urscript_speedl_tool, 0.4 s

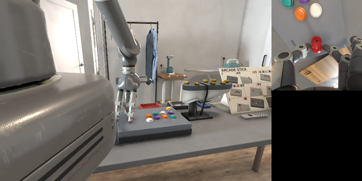R -30 264 611, 0 100 0, -25 0 -97, 32, tips 0 -28 176, 30 99 175, 0 27 178, -30 100 175. Base. Camera 377, 0 27 96, 100 2 0

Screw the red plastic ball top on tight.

speedl(in_tool([0.000, 0.000, 0.000, 0.00, 0.00, -0.04]), a=5)
rq_move(194)
set_thumb([0.000, -0.003, 0.000])
set_index([0.000, 0.043, -0.028])
set_middle([0.000, 0.004, -0.002])
set_ring([0.000, 0.036, -0.023])
set_base([0.000, 0.000, 0.000])
